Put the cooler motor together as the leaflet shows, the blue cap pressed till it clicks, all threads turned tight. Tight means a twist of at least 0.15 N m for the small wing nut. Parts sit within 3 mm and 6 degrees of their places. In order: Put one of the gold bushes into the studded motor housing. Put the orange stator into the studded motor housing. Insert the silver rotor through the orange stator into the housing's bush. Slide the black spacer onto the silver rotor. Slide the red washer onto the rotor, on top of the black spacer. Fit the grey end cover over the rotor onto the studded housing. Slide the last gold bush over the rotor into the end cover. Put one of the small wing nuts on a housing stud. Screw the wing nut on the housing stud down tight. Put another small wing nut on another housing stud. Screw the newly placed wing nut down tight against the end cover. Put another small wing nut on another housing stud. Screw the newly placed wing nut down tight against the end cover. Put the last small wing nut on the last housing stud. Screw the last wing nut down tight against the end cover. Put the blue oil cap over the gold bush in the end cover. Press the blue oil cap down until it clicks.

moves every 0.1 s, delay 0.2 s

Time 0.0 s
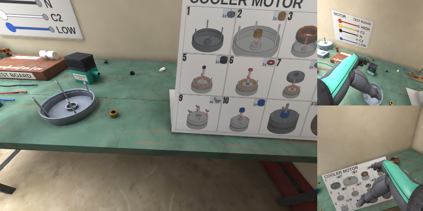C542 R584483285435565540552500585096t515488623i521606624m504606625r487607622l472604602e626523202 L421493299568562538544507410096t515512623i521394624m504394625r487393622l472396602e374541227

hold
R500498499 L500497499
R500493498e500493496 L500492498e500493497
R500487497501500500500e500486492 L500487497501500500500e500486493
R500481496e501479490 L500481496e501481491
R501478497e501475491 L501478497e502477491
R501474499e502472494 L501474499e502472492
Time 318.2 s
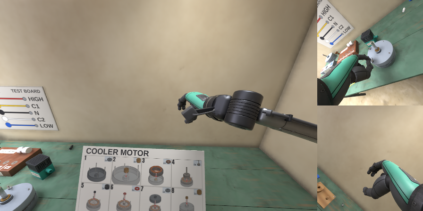C522 R524550348485582555479443579043t515518624i524575625m506575625r490540566l479539559e614546270 L348616293500600500514500401000t533422595i528393622m505460564r490463559l478462555e387587198

L513503498
L514500494i501500500
L512499490
L505499486i502502501
L498500484i502503501
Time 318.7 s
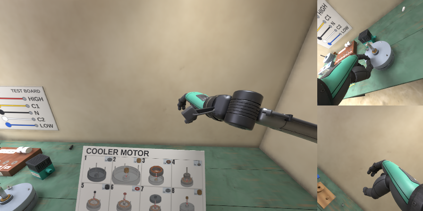C522 R524550348485582555479443579043t515518624i524575625m506575625r490540566l479539559e615546270 L352619294500600500514500401000t533422595i527389621m505460564r490463559l478462555e389589197

L491500487
L487499492i499505502
L490493496i498505502
L496488499
L499490500i497502501
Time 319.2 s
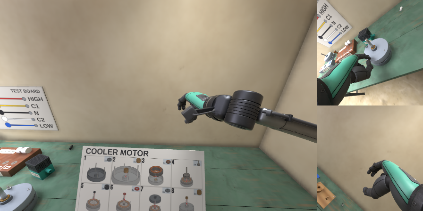C522 R524550348485582555479443579043t515518624i524575625m506575625r490540566l479539559e614546270 L350619288500600500514500401000t533422595i532389620m505460564r490463559l478462555e391590193

Li498499500
Li500498499
hold
L500500503
L497500514i500499500
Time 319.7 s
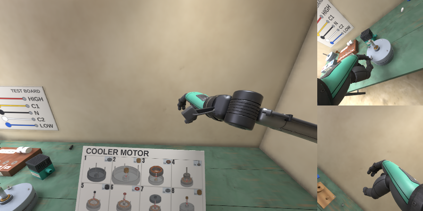C522 R524550348485582555479443579043t515518624i524575625m506575625r490540566l479539559e614546270 L349615287500600500514500401000t533422595i528392622m505460564r490463559l478462555e390589194

L495501524
L497507519
L500512508
L506509501e502500496
L512503499
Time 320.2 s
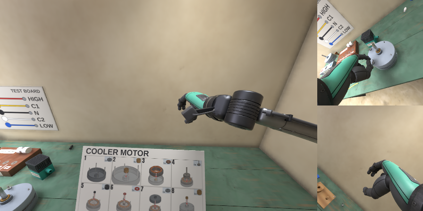C522 R524551347485582555479443579043t515518624i524575625m506575625r490540566l479539559e614546270 L348617294500600500514499401000t533422595i529390621m505460564r490463559l478462555e387587198

L514500495
L512500490
L506500487
L500498486i500503501
L499492491i500501500
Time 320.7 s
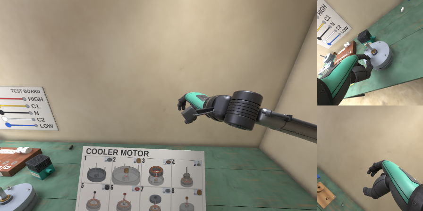C522 R524551348485582555479443579043t515518624i524575625m506575625r490540566l479539559e614546270 L353619293500600500514500401000t533422595i529388621m505460564r490463559l478462555e389589195

L500487497
L500491500
hold
L500499500
hold
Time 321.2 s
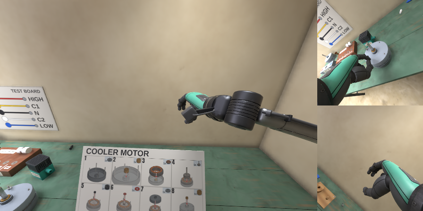C522 R524551348485582555479443579043t515518624i524575625m506575625r490540566l479539559e614546270 L353616289500600500514500401000t533422595i529391621m505460564r490463559l478462555e391589193

L500499500
L500496500
L500491500
L500482500
L500475500
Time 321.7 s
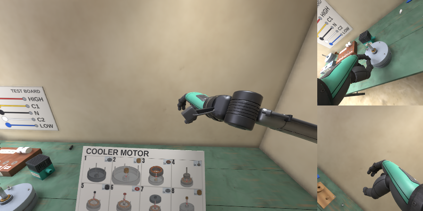C522 R524551348485582555479443579043t515518624i524575625m506575625r490540566l479539559e614546270 L353615289500600500514500401000t533422595i529391621m505460564r490463559l478462555e390588193

L500472500
L500472500
L500479501
L500487501
L500494500
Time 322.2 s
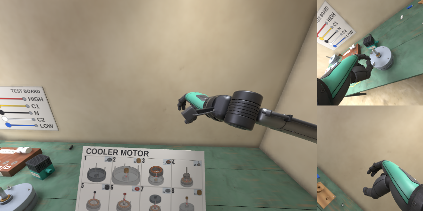C522 R524551348485582555479443579043t515518624i524575625m506575625r490540566l479539559e614546270 L353603289500600500514500401000t533422595i529391621m505460564r490463559l478462555e387586195

hold
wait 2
Lt499507508i497500501
Lt497527523i493501502m500499503r500499501
Lt490561531i491503502m501499505l500500502
Lt488571522i492504502m501498508r500499504l501499503
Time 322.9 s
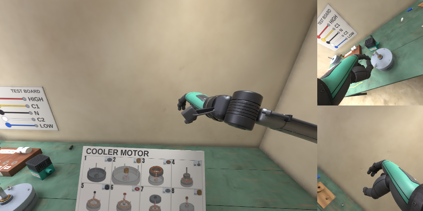C522 R524551348485582555479443579043t515518624i524575625m506575625r490540566l479539559e614546270 L353599289500600500514500401000t533423596i528390621m505460564r490463559l478462555e386585196

Lt486561506i493503501m501498507r500499504l501500502
Lt490536496m500498505l501500502
hold
Lr500499501
Lt499496501i499502501r500499502l500499502
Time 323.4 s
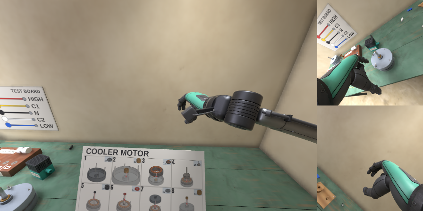C522 R524551348485582555479443579043t515518624i524575625m506575625r490540566l479539559e614546270 L353599289500600500514500401066t517506625i516394624m507457573r490461563l479462557e386585196

L499499501500496500500t500489501i500508501r500499502
L499499503500490499500t500489501i500512501l500499501
L498500506500482498500t500489500i500513500
L498500509500476497500t500490500i500512500
L498500510500472497500t500489500i500512500
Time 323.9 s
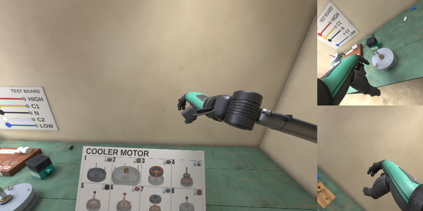C522 R524551348485582555479443579043t515518624i524575625m506575625r490540566l479539559e614546270 L352599290501600500521500402056t515502625i515404625m506457574r490460566l479461560e386585196

L497499510500469497500t500488500i500513500
L497499511500468497500t500490500i500512500e491491510
L497500511500469497500t500491500i500512500
L497500510500469497500t500491500i500512500
L497500510500468497500t500491500i500505500
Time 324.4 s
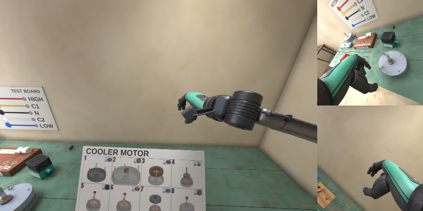C522 R524551348485582555479443579043t515518624i524575625m506575625r490540566l479539559e614546270 L351599295507600502567497426030t515485625i515424625m506457574r490460566l479461560e384583200

L497499510500468497500t500490500i500505500
L497499510500469497500t501493498i501509498m500500499l500500499e486481521
L497500509500470497500t500499500i500502500m500499500l501500500e486478521
L497500509500473497500t500497499i500502499
L498499507500479497500t501489498i501508498m500500498r500500498l500500498
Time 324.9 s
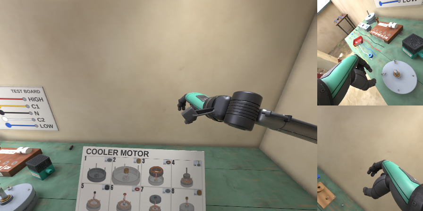C522 R524551348485582555479443579043t515518624i524575625m506575625r490540566l479539559e614546270 L350599301511599507596491475010t515472624i516437625m506457574r490460566l479461560e377576210

L498499504500486498500t500499500i500499500m500501500r499500500l499500500
Lt500496499i500504499m500500499r500500499l500500499
Lt499505502i499494502m500500502r500500501l500500501
L501500500500500500500i499495501m500500501
hold
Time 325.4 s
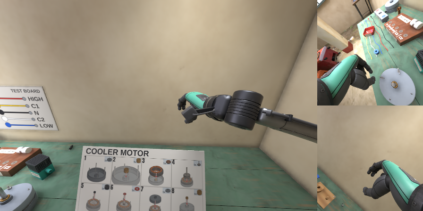C522 R524550348485582555479443579043t515518624i524575625m506575625r490540566l479539559e614546270 L349599304512599510599487508003t516467623i516441624m506457573r490460565l478461559e373568217

L500499500t500501500
L500500500
L500504500
L500510500
L500517499
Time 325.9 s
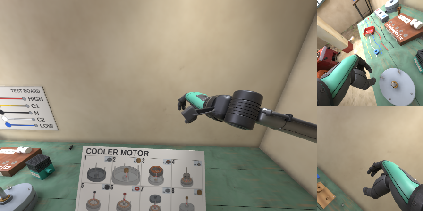C522 R524551348485582555479443579043t515518624i524575625m506575625r490540566l479539559e614546270 L349599304512599510599487508009t515470625i515436625m506456574r490460566l478461559e373568218

L500522499
L500519500
L500513500
L501506500
hold
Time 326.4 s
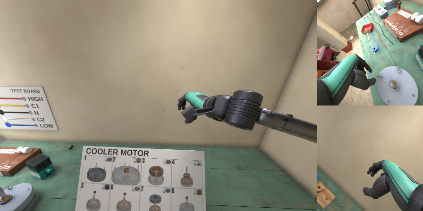C522 R524550348485582555479443579043t515518624i524575625m506575625r490540566l479539559e614546270 L349608304512599510599487508009t515470625i515436625m506456574r490460566l478461559e375571216

hold
hold
L500503501500501500500
L500507503501502500500
L500511504501503500500
L500514505500503501500
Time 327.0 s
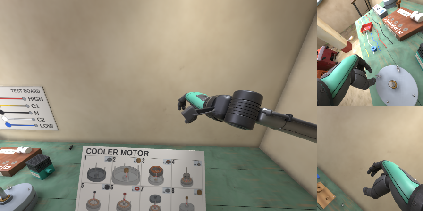C522 R524550348485582555479443579043t515518624i524575625m506575625r490540566l479539559e614546270 L349610304512599510599487507009t515470625i515436625m506456574r490460566l478461559e375572216

L501515504500502501500
L502512503e500500500
L501508501
L500505500
hold
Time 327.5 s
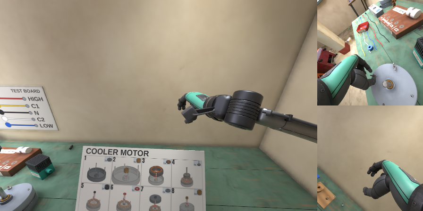C522 R524551348485582555479443579043t515518624i524575625m506575625r490540566l479539559e614546270 L350617307512599510599488503009t515470625i515436625m506456574r490460566l478461559e375573216

hold
hold
Lt500494500i500504501
hold
Li501505500
Lt500494498i501506498
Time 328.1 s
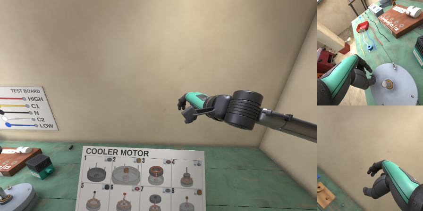C522 R524550348485582555479443579043t515518624i524575625m506575625r490540566l479539559e614546270 L349618307512599510599488503005t515467625i515438626m506457574r490460566l478461559e375573216

Lt500499500i500502500
hold
L500500500
Lt501500500
hold
L500500500501504500500
L500500500501510501500
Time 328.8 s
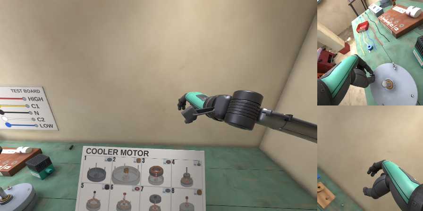C522 R524550348485582555479443579043t515518624i524575625m506575625r490540566l479539559e614546270 L350618307512599510599488503000t515464625i516442626m506457574r490460566l478461559e375573216

L501500500502520502500
L501500501504531503500
L500500500505539503500
L499500500505543504500
L499500500506544505500
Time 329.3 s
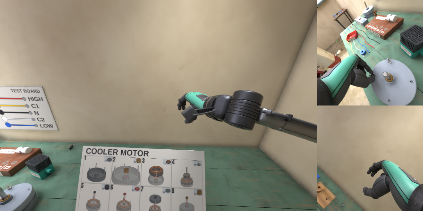C522 R524551348485582555479443579043t515518624i524575625m506575625r490540566l479539559e614546270 L350618307512599510594492467000t515464624i516442626m506457574r490460566l478461559e377575210

L500500500506544504500
L500500500506545504500t499500500
L499500500506545504500
L499500500506545504500
L500500501506545504500
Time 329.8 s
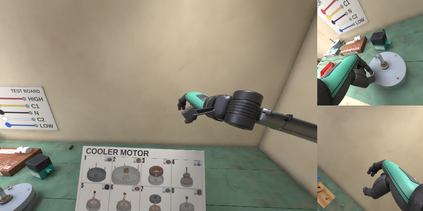C522 R524550348485582555479443579043t515518624i524575625m506575625r490540566l479539559e614546270 L350618307512599510539504408000t516464625i516442626m506457574r490460566l478461559e381578200

L500500501505545504500i500500499
L500500501505546504500
L500500501505544503500t497499499
L500499500505541503500i500501500
L500499500504538503500e494485540
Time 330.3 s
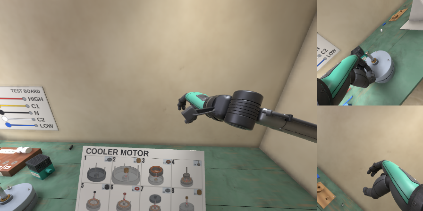C522 R524550348485582555479443579043t515518624i524575625m506575625r490540566l479539559e614546270 L350618307512599510458514410001t516465625i516442625m506457574r490460566l478461559e377575211

L499499499504536503500t498498499
L499498499504534503500t500494498i501505498m500500498r500499499l501500499
L500498500503529503500i501507498m500500497r500500497l501500497
L500498500501522502500t500495499m500500497
L500498499500513501500t500493499i501507498m500500497r500500497l501500497
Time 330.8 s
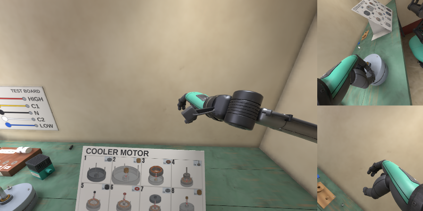C522 R524550348485582555479443579043t515518624i524575625m506575625r490540566l479539559e614546270 L350619307512599511411516457000t516464624i516442625m506456573r490460565l479461559e375571232

Lt499495499i501506498m500500497r500500497l500500498
Lt499497499i500502499m500500497l500500498
Lm500500497r500499498l500499499
Lm500500499
L501500499499496500500t499500500i500499500r500499501
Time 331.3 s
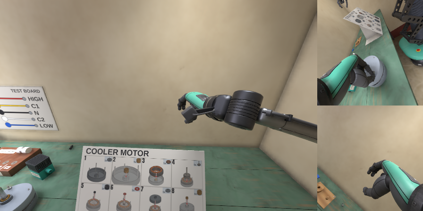C522 R524550348485582555479443579043t515518624i524575625m506575625r490540566l479539559e614546270 L350618307512599510405515471000t516461624i516446624m507456568r490460560l479461555e377569241

L501500499499488499500m500500502l500500501e494499480
L500500499498483499500
L500500499498481498500t500498500i500500501
L500500500498482498500i500502500
L500500500498485498500m500500499
